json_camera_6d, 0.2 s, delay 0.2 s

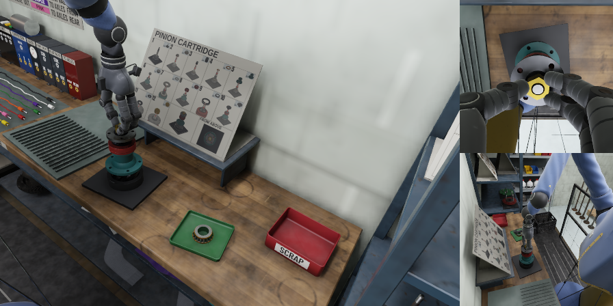R -317 -84 939, -11 80 59, 78 44 -45, 19, tips 0 -21 175, 15 19 176, -15 21 177. Base. Camera 744, 11 -80 -59
{"arm": {"position": [-0.317, -0.084, 0.939], "rotation": [0.613, -0.408, 0.677, 0.782, 0.436, -0.445], "gripper": 0.019, "thumb": [0.000, -0.021, 0.175], "index": [0.015, 0.019, 0.176], "middle": [-0.015, 0.021, 0.177]}, "base": [0.000, 0.000, 0.000]}

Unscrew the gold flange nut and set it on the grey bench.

{"arm": {"position": [-0.316, -0.087, 0.935], "rotation": [-0.116, -0.596, 0.795, 0.987, 0.022, 0.161], "gripper": 0.004, "thumb": [0.000, 0.010, 0.159], "index": [0.015, -0.004, 0.166], "middle": [-0.015, -0.005, 0.166]}, "base": [0.000, 0.000, 0.000]}
